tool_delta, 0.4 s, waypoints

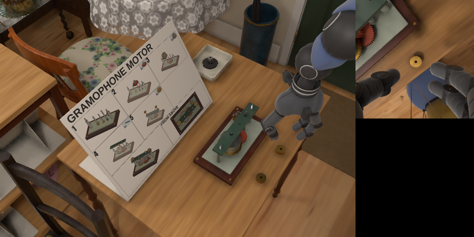R 262 777 506, 0 100 0, 99 0 17, 44, tips 0 -34 177, 15 33 178, -15 33 178. Base. Camera 882, -3 81 58, 100 4 0

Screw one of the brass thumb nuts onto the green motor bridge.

R500500541500500484501t500500500i500499500m500500500 B500500500
